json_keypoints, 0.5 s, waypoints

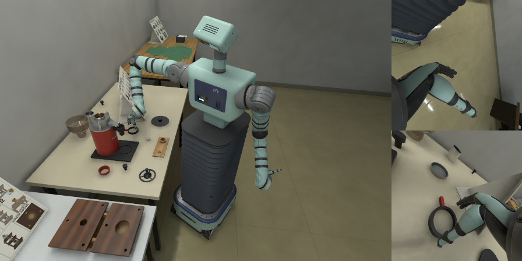R 209 -513 758, 0 0 -100, -17 -99 0, 81, tips 13 -9 104, 18 88 105, 3 88 105. L -131 396 652, -89 45 7, 30 49 82, 81, tips 13 10 103, 18 -89 104, 3 -90 105. Base. Camera 894 466 1633, -65 -44 -62, -59 81 5
{"right": {"points": [208.9, -513.5, 877.5, 217.5, -463.5, 757.7, 200.7, -562.7, 757.4], "thumb": [12.8, -9.4, 103.6], "index": [17.8, 88.1, 104.5], "middle": [3.3, 88.2, 105.4]}, "left": {"points": [-23.6, 342.5, 644.5, -115.4, 420.6, 693.5, -146.1, 371.2, 611.4], "thumb": [12.7, 10.3, 103.3], "index": [17.8, -89.0, 104.3], "middle": [3.5, -89.5, 105.2]}, "base": [0.0, 0.0, 0.000]}

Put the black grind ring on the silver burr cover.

{"right": {"points": [215.5, -510.8, 852.0, 224.8, -460.7, 732.3, 206.4, -559.6, 731.8], "thumb": [12.9, -10.0, 103.7], "index": [17.8, 88.3, 105.0], "middle": [3.3, 88.7, 105.5]}, "left": {"points": [-23.4, 342.5, 644.5, -115.3, 420.7, 693.5, -146.0, 371.2, 611.4]}}
